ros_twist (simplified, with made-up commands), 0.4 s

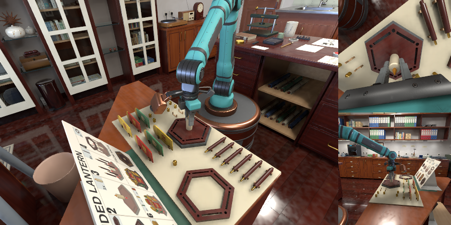R 717 143 80, 0 0 -100, 52 85 0, 27. Base. Camera 1198 474 546, -59 -55 -58, -65 76 -5

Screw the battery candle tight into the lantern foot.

twist: {linear: {x: 0.000, y: 0.000, z: -0.001}, angular: {x: -0.02, y: 0.00, z: -2.07}}
gripper: {position: 0.000}
cmd_vel: {linear: {x: 0.000, y: 0.000}, angular: {z: 0.000}}
